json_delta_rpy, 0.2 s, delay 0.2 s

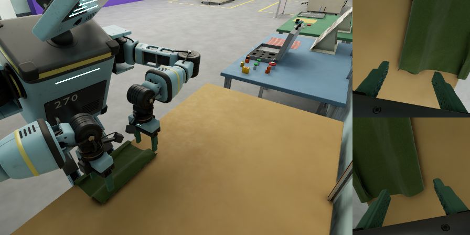R 440 -139 873, 1 0 -100, 100 9 1, 72. L 421 72 874, 0 0 -100, -100 -9 0, 72. Base. Camera 915 -318 1438, -54 61 -58, 76 66 -1

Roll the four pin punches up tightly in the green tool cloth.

{"right": {"position": {"x": -2.5, "y": 0.0, "z": -22.5}}, "left": {"position": {"x": -2.3, "y": -0.6, "z": -22.6}}}
